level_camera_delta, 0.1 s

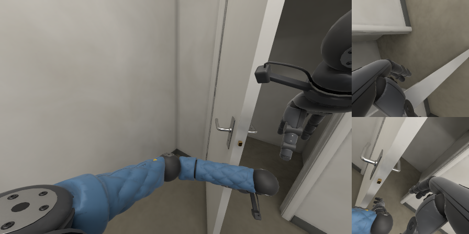R 263 165 233, 0 100 0, 66 0 75, 96, tips 17 -13 122, 29 106 124, 6 107 125, -18 107 121. L 258 504 369, -48 65 58, -87 -44 -22, 96, tips 17 13 122, 29 -106 123, 6 -107 125, -18 -107 121. Camera 1283, 0 40 92, 100 0 0

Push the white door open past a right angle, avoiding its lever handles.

R500500500500500500500 L497494521505501504500
